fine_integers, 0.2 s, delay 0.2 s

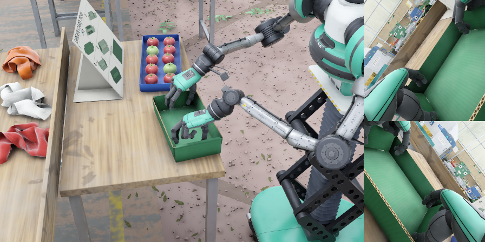R 540 -156 38, 25 -7 -96, 88 44 20, 67, tips 16 5 124, 24 87 125, 6 87 126, -10 41 66, -22 39 60. L 543 65 42, 22 11 -97, -95 26 -19, 67, tips 16 -5 124, 24 -87 125, 6 -88 125, -10 -40 66, -21 -39 60. Base. Camera 729 1179 1003, -11 -78 -61, -99 16 -2
54023,-15595,3831,15372,24387,1096,6657,1577,543,12421,2353,8715,12515,617,8685,12570,-1007,4050,6620,-2158,3942,5960,54289,6535,4223,-17708,22845,-696,6674,1616,-541,12433,2416,-8671,12520,636,-8760,12503,-974,-4026,6622,-2147,-3909,5972,0,0,0

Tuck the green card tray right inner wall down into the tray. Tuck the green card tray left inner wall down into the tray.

54055,-15495,3607,15461,23552,621,6798,1248,440,12433,2351,8736,12514,614,8679,12575,-1009,4053,6637,-2101,3949,5895,54192,7355,3901,-18205,21627,-50,6623,1216,-641,12333,2368,-8660,12520,638,-8760,12507,-975,-4024,6651,-2126,-3899,6001,0,-5,-2
